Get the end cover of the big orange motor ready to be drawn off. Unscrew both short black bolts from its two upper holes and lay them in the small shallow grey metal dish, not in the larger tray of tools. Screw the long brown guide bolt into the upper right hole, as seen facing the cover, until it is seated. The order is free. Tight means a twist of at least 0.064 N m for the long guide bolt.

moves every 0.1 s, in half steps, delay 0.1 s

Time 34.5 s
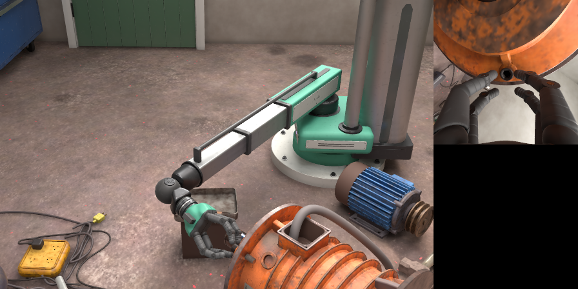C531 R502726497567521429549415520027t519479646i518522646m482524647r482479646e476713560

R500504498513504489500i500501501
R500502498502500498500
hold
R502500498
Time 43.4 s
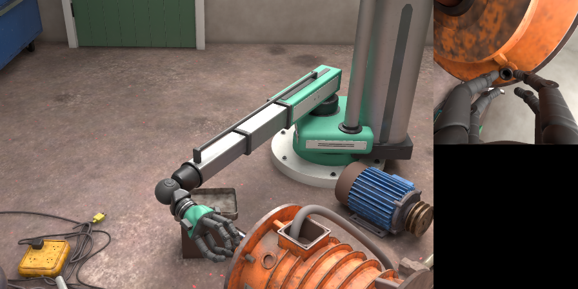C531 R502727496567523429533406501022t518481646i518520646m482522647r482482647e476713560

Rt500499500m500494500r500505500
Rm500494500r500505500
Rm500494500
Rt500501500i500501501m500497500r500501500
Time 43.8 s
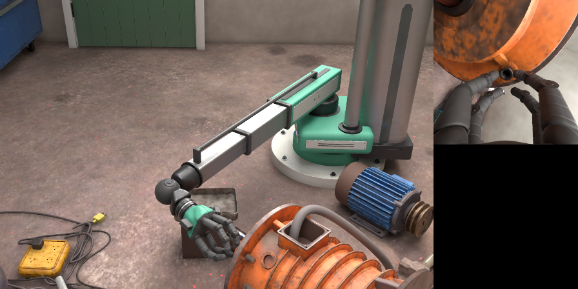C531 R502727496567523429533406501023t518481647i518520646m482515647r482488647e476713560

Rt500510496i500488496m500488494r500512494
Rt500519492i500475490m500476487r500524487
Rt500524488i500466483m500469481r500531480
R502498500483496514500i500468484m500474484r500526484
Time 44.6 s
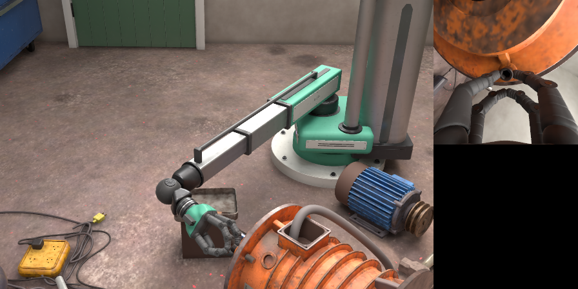C531 R503725496567520429554421528017t518485645i518517645m482506643r482496643e477713560

R511494509435482564500
R509496507449486550500t500511495i500482493m500486493r500514493
R505500506477494525500t500499500i500499500m500499500r500501500
Rt500498500i500501500m500501500r500499500
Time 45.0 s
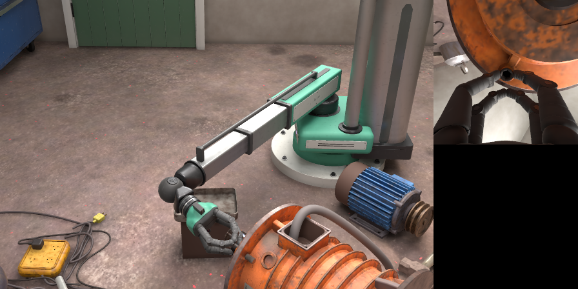C531 R504724498567518428573471561017t519486645i518518646m482506643r482496643e478713562

Rt500497501i500502500m500502500r500498500
Rt500497500i500503499m500503499r500497499
Rt500495501i500504500m500509501r500491501
Ri500505500m500513502r500487502
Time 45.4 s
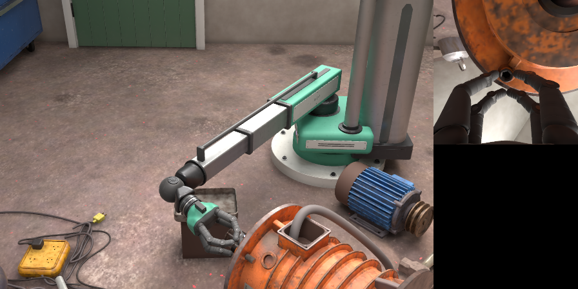C531 R505724498567518428574474562024t519481646i518521646m482509644r482493644e479713562

Rt500498501i500502501m500512503r500488503
Ri500499500m500512503r500491501
Rm500512503r500495501
R500500498514504484500i500498500m500512503
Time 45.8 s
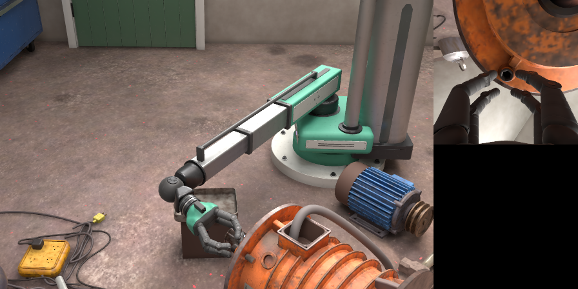C531 R504724498567518428574474562030t519478647i518524646m482517644r482480646e478713562

R494504497540510459500t500499500m500512504
R489506493558514443500m500511503
R491510491566518438500
R493512493566518438500m500497500
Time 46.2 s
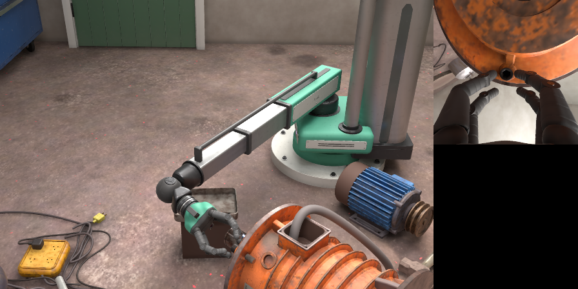C531 R502725497567519428563435542029t519478647i518523646m482529648r482479647e477713561

R497512492566520438500m500493499
R499510494551516452500t500506500i500496500m500492499r500505500
R500504496524508477500m500492499
Ri500496501m500493499r500505500
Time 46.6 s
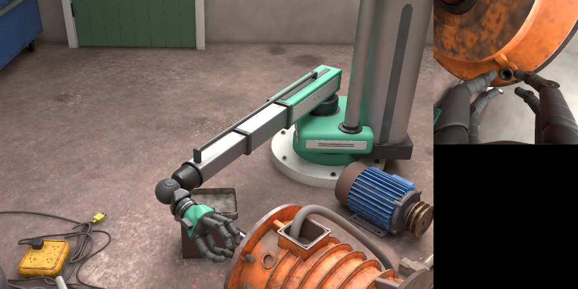C531 R502727496566523429534406502024t519480647i518520646m482523647r482480647e476713560

R502502498500500500500t500503500i500502501m500494500r500505500
Rt500501500m500494500r500505500
R502502498m500495500r500505500
Rt500500499m500494500r500505500
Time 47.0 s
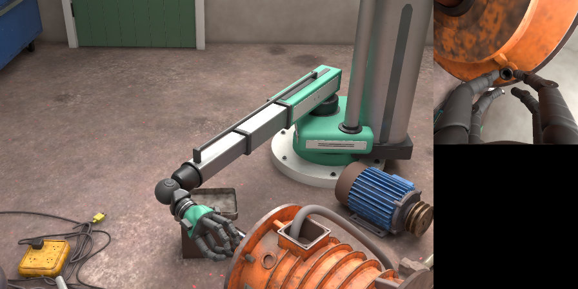C531 R502727496567523429533406501022t519482647i518520646m482516647r482486647e476713560

Rt500503499i500499500m500498499r500501499
Rt500512495i500486495m500487494r500513494
Rt500521491i500474489m500476487r500524487
Rt500526487i500466482m500470481r500530481
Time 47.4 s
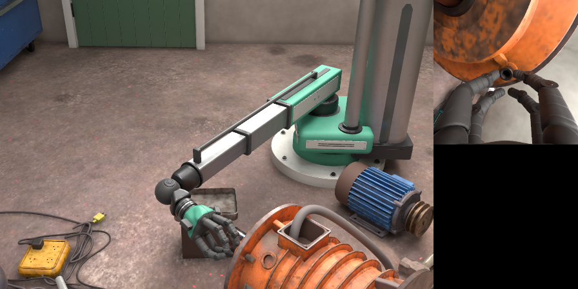C531 R502727496567523429533406501019t519484646i518519646m482508644r482494644e476713560

Ri500467483m500475484r500525484
R502498500483496514500
R504492502458488539500m500475485
R506490503440482555500
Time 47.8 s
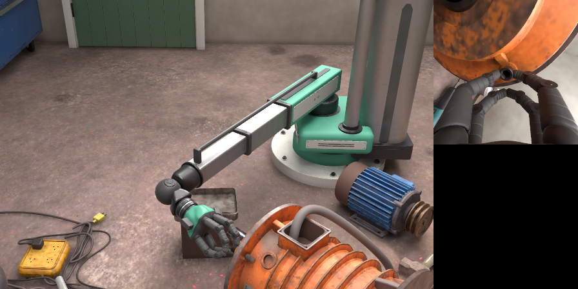C531 R502726496566522429541409510017t519485646i518518645m482506643r482496643e476713560

R509490505434480562500
R511492507435482564500
R511494509435484564500
R509496509449486550500t500512495i500482493m500487493r500513493
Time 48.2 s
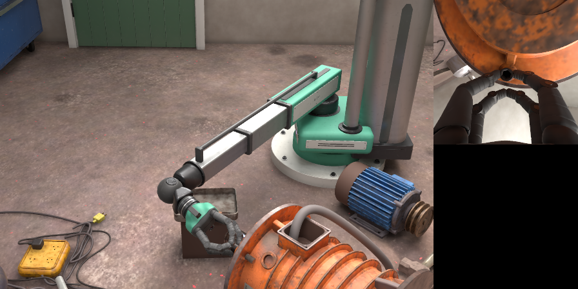C531 R504724497567518428570453553016t519486646i518518645m482506643r482496643e477713561

R505500506476492523500t500499500i500499500m500499500r500501500
Rt500498500i500501500m500501500r500499500
R500502502500500500500t500497500i500502500m500502500r500498500
Rt500497500i500503500m500503500r500497500
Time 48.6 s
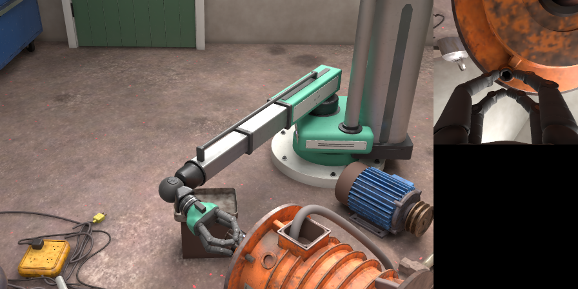C531 R505724498567518428574474563021t519483646i518520646m482508644r482494644e478713562

R500500500t500495500i500505500m500509501r500490501
Ri500505500m500511502r500488502
Ri500502500m500511502r500488502
Rt499499500i500498500m500511503r500492502
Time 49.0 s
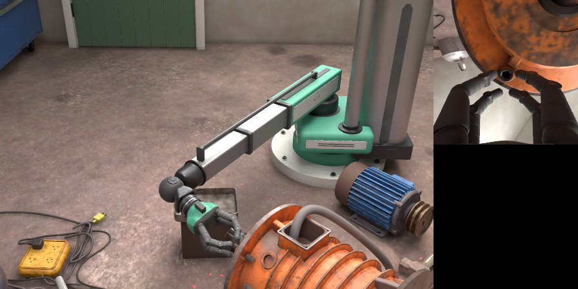C531 R504724498567518428574474562030t519478646i518525646m482514644r482485645e478713562

Rm500511503
R500502498515504486500m500511503r500497501
R494504497540510461500t500500501m500511504
R489506493558514443500m500510503
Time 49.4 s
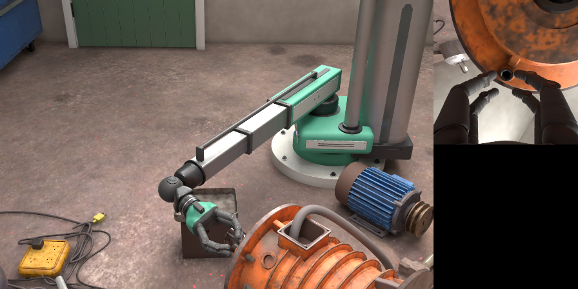C531 R504724498567518428572463558029t518478646i518522646m482521645r482479646e478713562

R491510491566518438500m500507502
R493512493566520438500m500498499
R497512492566520438500m500495499
R499510494551514452500t500506500i500496501m500492499r500505500
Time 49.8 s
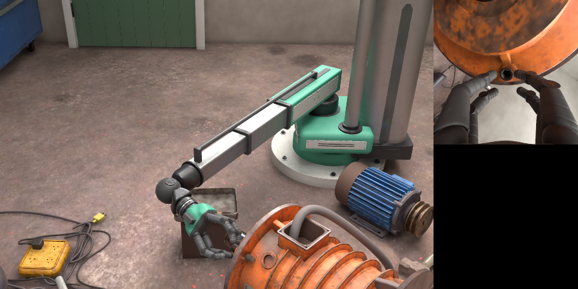C531 R502726497566521428548414519028t518478647i518522646m482527647r482478646e476713561

R500506496524506477500i500501500
Rt500506500i500502501m500494500
Rt500501500m500494500r500505500
Rm500494500r500505500
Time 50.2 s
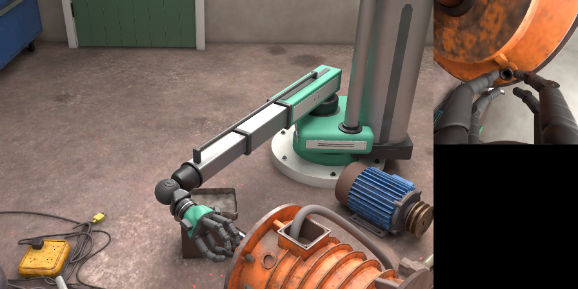C531 R502727496567523429534406501022t518483647i518521646m482520647r482483646e476713559

Rm500494500
Rm500494500r500505500
Rt500503499i500500501m500498499r500501500
Rt500512495i500487496m500487494r500513494
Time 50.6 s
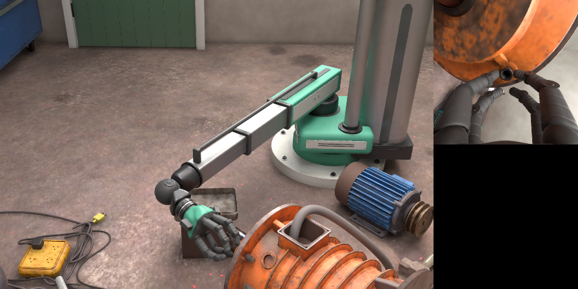C531 R502727496567523429534406501022t518482647i518521646m482513647r482488647e476713559

Rt500521491i500475490m500476487r500524487
Rt500526487i500467483m500470481r500530481
Ri500468484m500475485r500525485
R502498500485496514500i500468484m500475485r500525485
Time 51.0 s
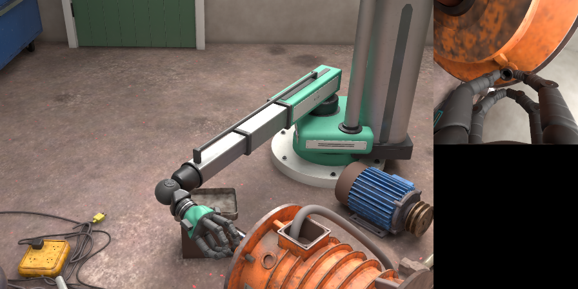C531 R502727496567523429534406501017t519485646i518518645m482505643r482495643e476713559

R504492502458488539500
R506490503440484555500
R509490505434482560500
R509492507434482562500
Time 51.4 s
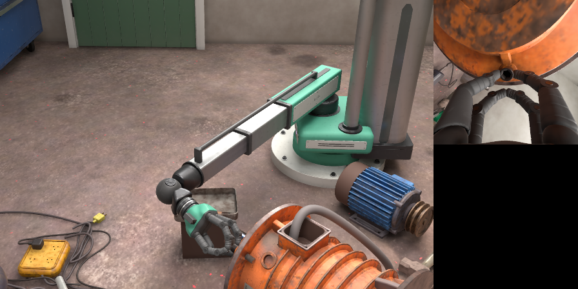C531 R503725496567520428558426534017t519486646i518518645m482505643r482496643e477713560

R511494509435482564500
R509496509449486550500t500512495i500482493m500487493r500513493
R505498506476492523500t500499500i500499500m500499500r500501500
R502500504495498507500t500498500i500501500m500501500r500499500
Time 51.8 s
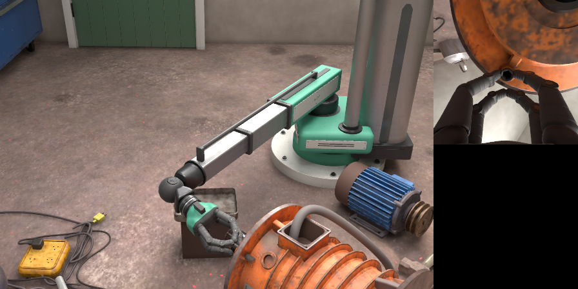C531 R504724498567518428574473562017t519486646i518519646m482506643r482495643e478713562

Rt500497500i500502500m500502500r500498500
R500500500500500500500t500497500i500503500m500503500r500497500
R500500500t500495500i500505500m500509501r500490501
Ri500505500m500511502r500488502
